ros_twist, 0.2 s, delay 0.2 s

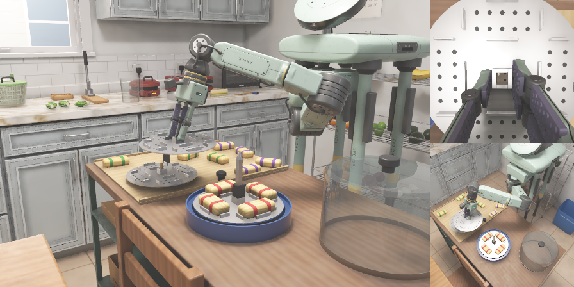R 745 12 166, 33 -1 -94, 0 -100 1, 24. Base. Camera 1238 951 417, -53 -81 -26, -84 55 0

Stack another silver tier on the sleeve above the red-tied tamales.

twist: {linear: {x: -0.029, y: 0.226, z: 0.080}, angular: {x: 0.00, y: 0.00, z: 0.00}}
gripper: {position: 0.014}
cmd_vel: {linear: {x: 0.000, y: 0.000}, angular: {z: 0.00}}
